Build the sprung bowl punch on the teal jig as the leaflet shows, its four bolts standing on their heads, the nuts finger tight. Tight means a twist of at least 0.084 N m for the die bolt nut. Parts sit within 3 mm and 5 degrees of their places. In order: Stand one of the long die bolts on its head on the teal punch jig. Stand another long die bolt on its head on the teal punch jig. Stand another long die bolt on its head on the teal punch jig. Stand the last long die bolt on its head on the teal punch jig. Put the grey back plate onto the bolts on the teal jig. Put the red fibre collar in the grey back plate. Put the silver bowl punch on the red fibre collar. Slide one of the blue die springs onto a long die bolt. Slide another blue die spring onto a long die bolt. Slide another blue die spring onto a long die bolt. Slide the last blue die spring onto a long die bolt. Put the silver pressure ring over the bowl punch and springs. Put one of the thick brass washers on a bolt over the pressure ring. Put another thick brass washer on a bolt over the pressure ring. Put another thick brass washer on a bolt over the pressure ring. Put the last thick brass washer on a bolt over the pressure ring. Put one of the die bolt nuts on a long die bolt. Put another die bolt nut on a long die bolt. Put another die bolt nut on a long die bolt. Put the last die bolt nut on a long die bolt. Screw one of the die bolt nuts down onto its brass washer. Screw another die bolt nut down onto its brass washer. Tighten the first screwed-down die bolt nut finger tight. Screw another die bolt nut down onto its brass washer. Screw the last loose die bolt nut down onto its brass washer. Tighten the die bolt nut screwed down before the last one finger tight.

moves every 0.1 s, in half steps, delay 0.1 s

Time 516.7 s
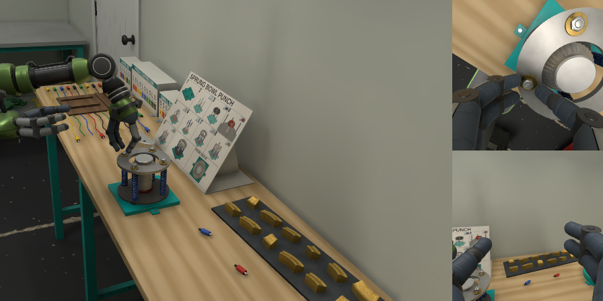C526 R416604494596483524522491403086t500448646i512551646m488551647e369578385 L437655562500600500587500450016t500517646i512484647m488484647e337605555

L496478501
L498472502
L498476502
L498484502
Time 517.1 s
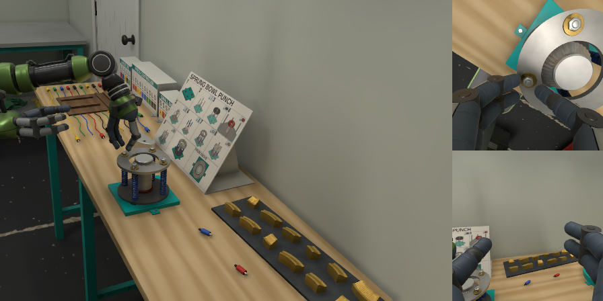C526 R416604494596483524522491403086t500448646i512551646m488551647e369578385 L437652562500600500587500450016t500517646i512484647m488484647e337605555

L498492500
hold
hold
hold
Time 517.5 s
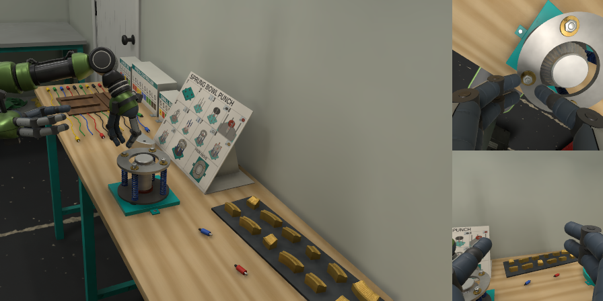C526 R416604494596483524522491403086t500448646i512551646m488551647e369578385 L437650562500600500587500450016t500517646i512484647m488484647e337605555

hold
Lt500503501i500498501m500497501
Lt500517504i500484504m500483504
Lt500534504i500468504m500463504
Lt500545500i500452500m500455500
Lt500541496i500461497m500459496
Lt500527495i500472495m500474495
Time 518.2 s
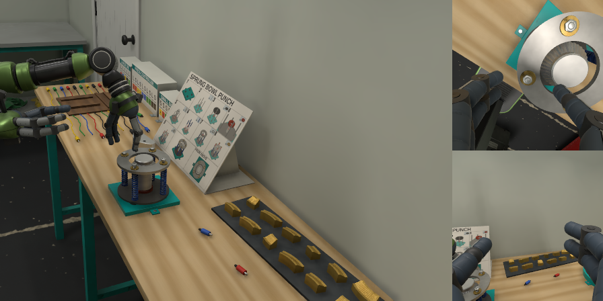C526 R416604494596483524522491403086t500448646i512551646m488551647e369578385 L437650562500600500587500450092t500555650i512446651m488445651e337605555

hold
Lm500495498
hold
L496504499500506500500t500492500i500508500m500507500
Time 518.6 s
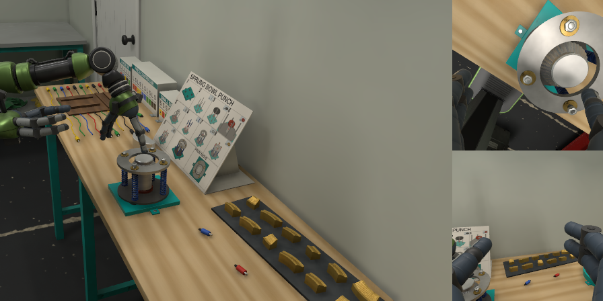C526 R416604494596483524522491403086t500448646i512551646m488551647e369578385 L437650562500600500587500450126t500574646i512427647m488427647e337605555

L493514495498514500500t500488500i500512500m500512500
L491526493498516500500t500489500i500511500m500511500
L491540493498512500500t500490499i500510499m500510499
L493538497500506500500t500489500i500511500m500511500
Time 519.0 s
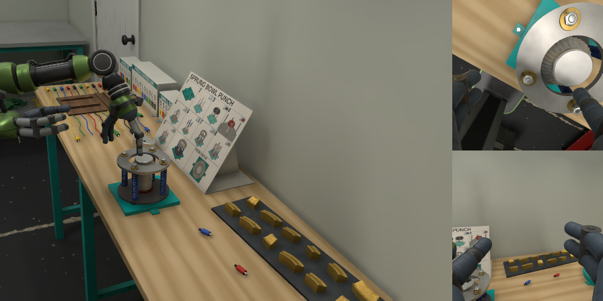C526 R416604494596483524522491403086t500448646i512551646m488551647e369578385 L436654561500600500583500444104t500561646i512440647m488440647e337605555

L496526499t500489500i500511500m500511500
Lt500488500i500512500m500512500
Lt500488497i500511496m500511497
Lt500488494i500512491m500511492
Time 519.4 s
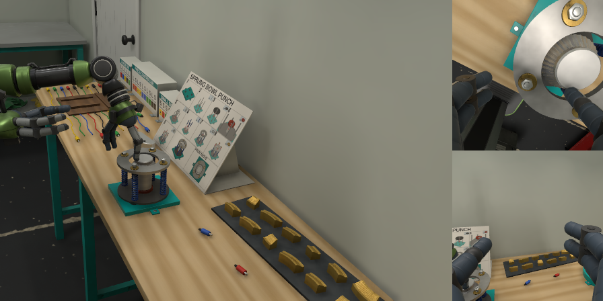C526 R416604494596483524522491403086t500448646i512551646m488551647e369578385 L436657561500600499582499443078t500549645i512455646m488454646e337605555

Lt500487488i500513485m500513486
Lt500487487i500511488m500512487
Lt500488490i500510492m500511491
Lt500489495i500510498m500510497
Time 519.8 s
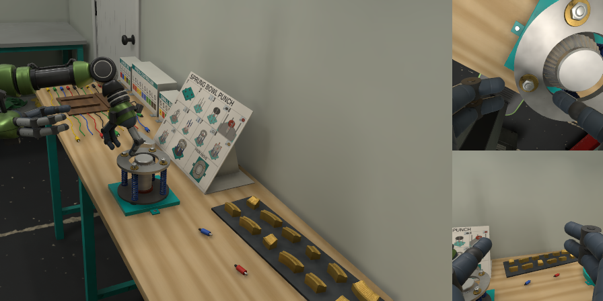C526 R416604494596483524522491403086t500448646i512551646m488551647e369578385 L436658561500600500582500443045t500532631i512470631m488470632e337605555

Lt500490498i500506499m500506499
Lt500494500i500505500m500505500
Lt500495500i500505500m500505500
Lt500498499i500503499m500503499
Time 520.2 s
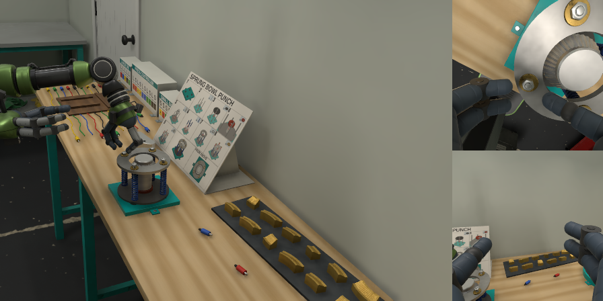C526 R416604494596483524522491403086t500448646i512551646m488551647e369578385 L436658561500600500582500443029t500523630i512478631m488477631e337605555

Lt500498500i500502500m500502500
Lt500499500i500501500m500501500
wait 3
L498498500
hold
hold
L498500500500494500500
L498500500500486500500
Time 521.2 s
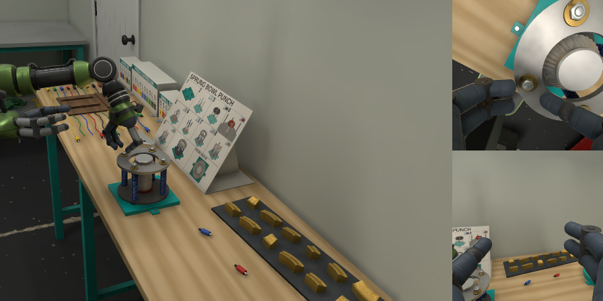C526 R416604494596483524522491403086t500448646i512551646m488551647e369578385 L436658561499600500582500443025t500521630i512480631m488480631e337605555

L498502500500474500500
L498502498500466498500
L498504498500458500500
L498504498500454500500
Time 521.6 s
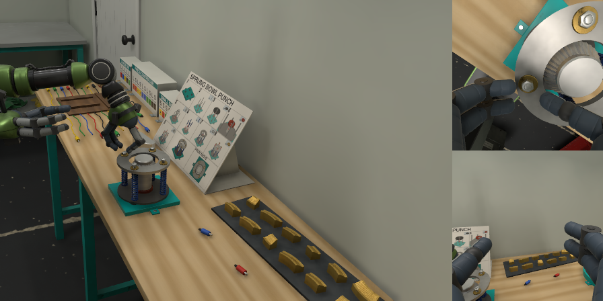C526 R416604494596483524522491403086t500448646i512551646m488551647e369578385 L436658561500600499591500459025t500521630i512480631m488480631e335605554

L500504500500458500500
L500504500500464498500
L500510500502476498500
L498514498
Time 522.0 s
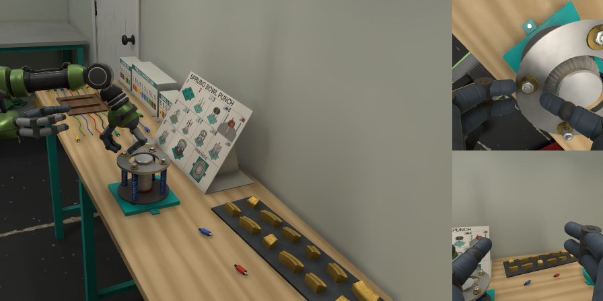C526 R416604494596483524522491403086t500448646i512551646m488551647e369578385 L437659561500600499598500480025t500521630i512480631m488480631e334606553

L496514501500494500500
L496506501500498500500
hold
hold
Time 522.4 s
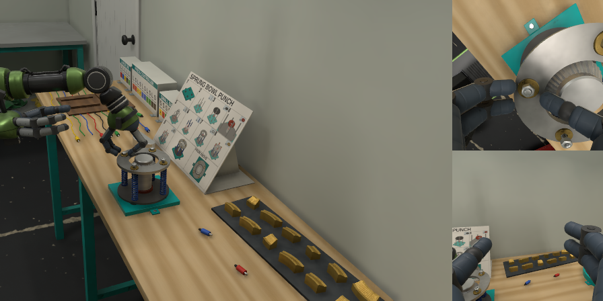C526 R416604494596483524522491403086t500448646i512551646m488551647e369578385 L437661561500600500598500483025t500521630i512480631m488480631e334606553

Lt500496500i500504500m500504500
L498500500t500495500i500505500m500505500
Lt500495500i500505500m500505500
Lt500495500i500505500m500505500
Lt500495500i500505500m500505500
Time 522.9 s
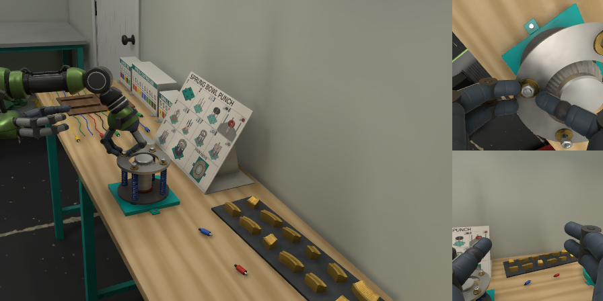C526 R416604494596483524522491403086t500448646i512551646m488551647e369578385 L437661560500600500598500483014t500516630i512485631m488485631e334606553

Lt500495500i500505500m500505500
Lt500495500i500501500m500505500
Lt500500499m500505500
Lt500501499i500500499m500505500
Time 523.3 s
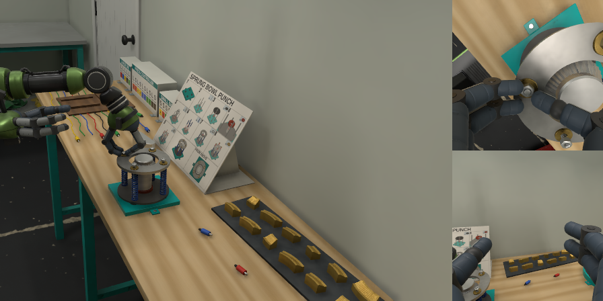C526 R416604494596483524522491403086t500448646i512551646m488551647e369578385 L437661560500600500598500483007t500512630i512486631m488491631e334606553

Lm500505500
Lt500492496i500506497m500504497
Lt500485491i500511494m500507494
Lt500481487i500515492m500510492
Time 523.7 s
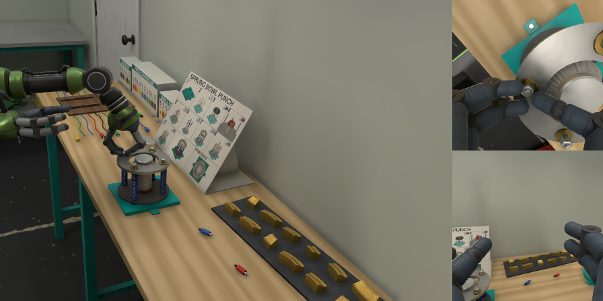C526 R416604494596483524522491403086t500448646i512551646m488551647e369578385 L437661560500600500598500483003t500512629i512487631m488497628e334606553

hold
Lt500485489i500516491m500505497
Lt500487491i500517490m500505498
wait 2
L494500503500544500500
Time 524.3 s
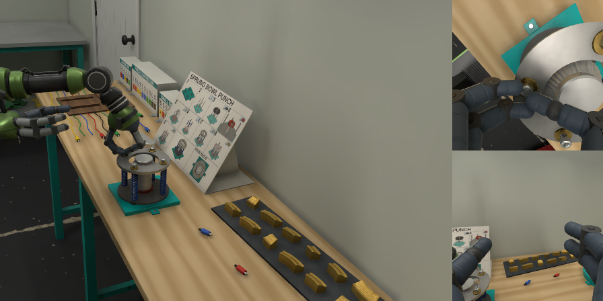C526 R416604494596483524522491403086t500448646i512551646m488551647e369578385 L437661560500600500598500483000t500508627i512487631m488501626e334606553

L490500504500588500500
L491500506500622500500i500518489
L493500507498624498500
L495500505498590498500
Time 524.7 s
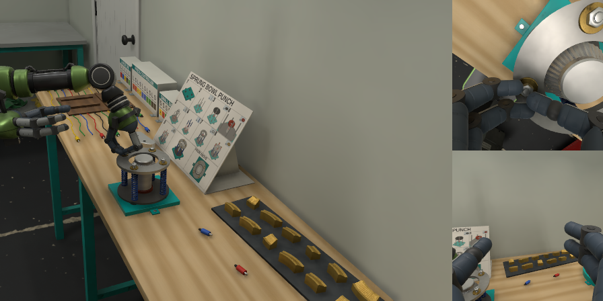C526 R416604494596483524522491403086t500448646i512551646m488551647e369578385 L436661561499600501579501439000t500508627i512487631m488501626e339604555

L497498505498550498500
hold
hold
hold
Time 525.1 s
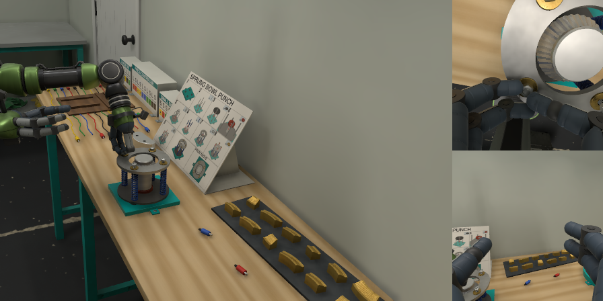C526 R416604494596483524522491403086t500448646i512551646m488551647e369578385 L436661561500600500557500418000t500508627i512487631m488501626e342604557

Lt500490494i500514492m500503498
Lt500496498i500505497m500501499
Lt500501500i500499500m500499500
Lt500502500i500498500m500498500
Lt500504500i500496500m500497500
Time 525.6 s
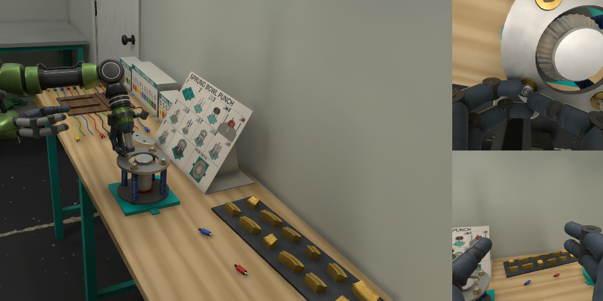C526 R416604494596483524522491403086t500448646i512551646m488551647e369578385 L436661561500600500557500418000t500509627i512486631m488500626e342603557

Lt500505500i500495500m500496500
Lt500512501i500492500m500484503
Lt500513502i500496500m500484504
Lt500507502m500486504
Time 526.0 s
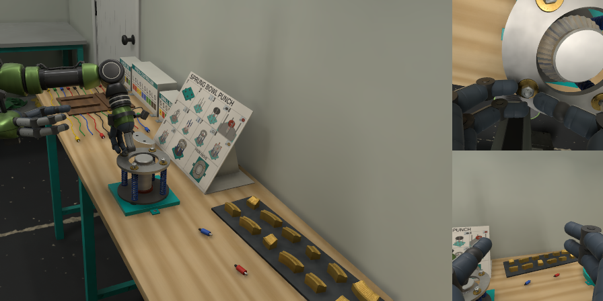C526 R416604494596483524522491403086t500448646i512551646m488551647e369578385 L436661561500600500557500418019t500519628i512479631m488488628e342603557

hold
hold
hold
L496500501500496500500m500499500
L496500501500492500500
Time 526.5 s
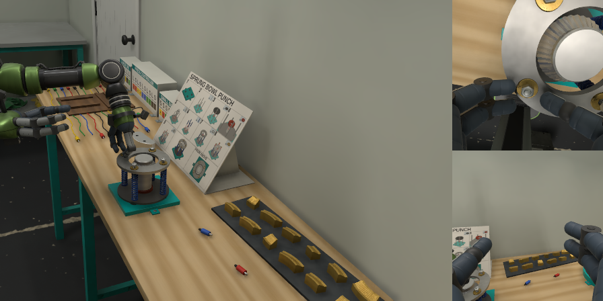C526 R416604494596483524522491403086t500448646i512551646m488551647e369578385 L436661561500600500557500418024t500522629i512479631m488481630e342603557

hold
hold
hold
Lt500496500i500505499m500504500
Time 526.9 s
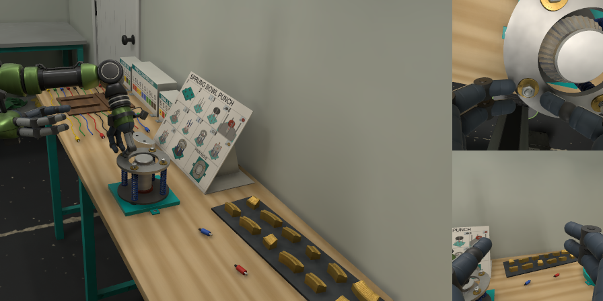C526 R416604494596483524522491403086t500448646i512551646m488551647e369578385 L436661561499600500560500420025t500522629i512479631m488480631e341604557

Lt500495500m500505500
Lt500495500i500505500m500505500
Lt500495500i500505500m500505500
Lt500495500i500505500m500505500
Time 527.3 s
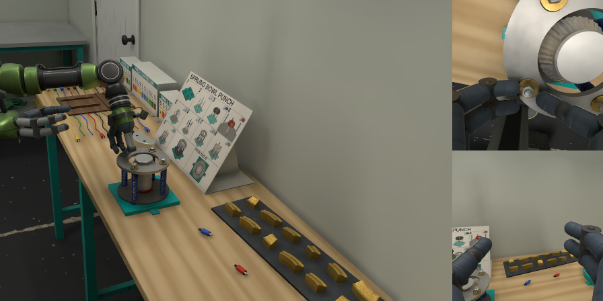C526 R416604494596483524522491403086t500448646i512551646m488551647e369578385 L436661561500600500560500420014t500516629i512485631m488486631e341604557

Lt500495500i500505500m500505500
Lt500495500i500505500m500505500
Lt500501500i500500499m500505500
Lt500501499i500500499m500505500
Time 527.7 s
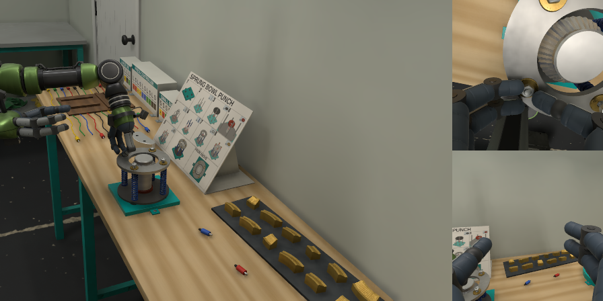C526 R416604494596483524522491403086t500448646i512551646m488551647e369578385 L436661561500600500560500420007t500513630i512488631m488491631e341604557

Lt500498499i500502499m500500499
Lt500491495i500507497m500504497
Lt500484490i500512494m500508494
Lt500481486i500515492m500511493
Li500516491
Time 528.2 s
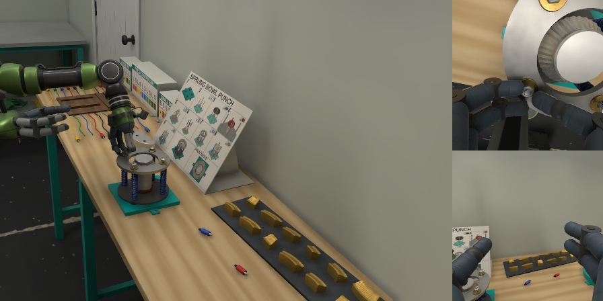C526 R416604494596483524522491403086t500448646i512551646m488551647e369578385 L436661561500600500560500420003t500512629i512487631m488498627e341604557

Lm500504498
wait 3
L496496503
hold
hold
L496494503
hold
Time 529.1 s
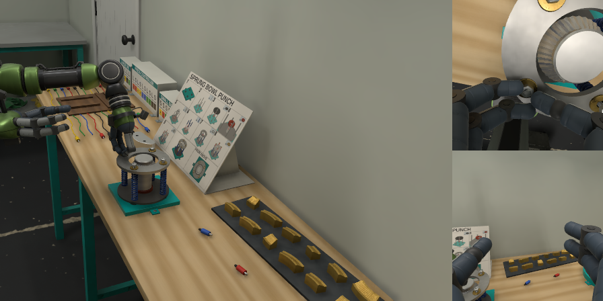C526 R416604494596483524522491403086t500448646i512551646m488551647e370578385 L436661561499600500560500420000t500512629i512487631m488502625e341604557

hold
Lt500487492m500502499
Lt500486491i500518489m500504498
hold
L496498501
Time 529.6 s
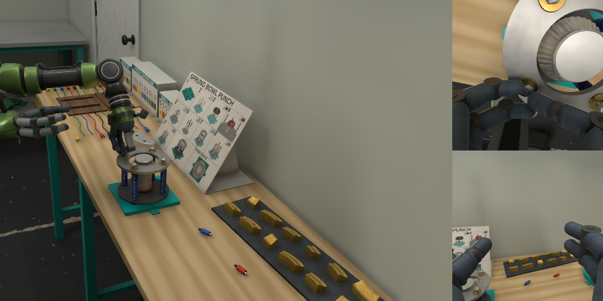C526 R416604494596483524522491403086t500448646i512551646m488551647e369578385 L436661561500600500560500420000t500509627i512488631m488501625e341604557

hold
L496500503500522500500
L495502505500564500500
L495502507500604500500
L497502509500626500500
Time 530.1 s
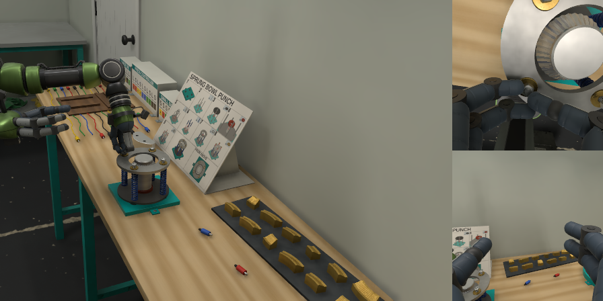C526 R416604494596483524522491403086t500448646i512551646m488551647e369578385 L436661561500600500543501410000t500509627i512488631m488501625e346602558

L497502507498610500500t500486491i500519488
L499502504498570500500
hold
hold
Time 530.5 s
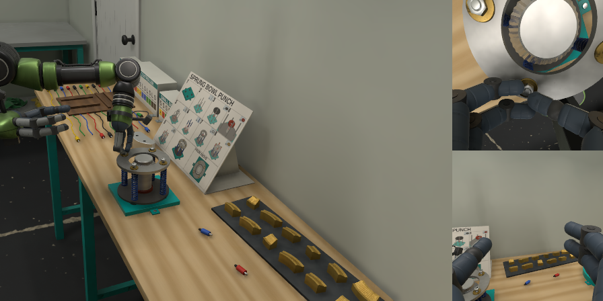C526 R416605494596483524522491403086t500448646i512551646m488551647e369578385 L436661562500600500488500401000t500509628i512488631m488502625e354598560

hold
hold
Lt500489494i500515491m500503498
Lt500496498i500506497m500501499
Lt500501500i500499500m500499500
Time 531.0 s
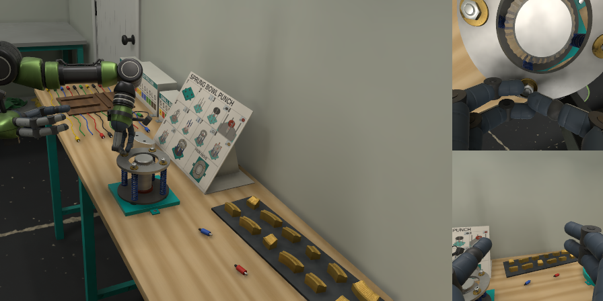C526 R416604494596483524522491403086t500448646i512551646m488551647e369578385 L436661562500600500486500401000t500509628i512488631m488501625e354598560

Lt500502500i500498500m500498500
Lt500504500i500496500m500496500
Lt500505500i500495500m500495500
Lt500513502i500492500m500484504
